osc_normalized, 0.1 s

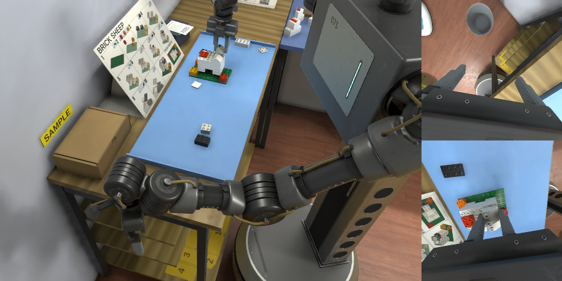R 278 -554 129, 0 0 -100, -88 47 0, 31. L 638 162 112, 0 0 -100, 0 -100 0, 110. Base. Camera 562 614 927, -14 -65 -75, -98 18 3

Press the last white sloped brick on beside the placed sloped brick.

[0.002, 0.003, -0.025, 0.000, 0.000, 0.000, 0.99, 0.000, 0.000, 0.000, 0.000, 0.000, 0.000, -1.00, 0.000, 0.000, 0.000]
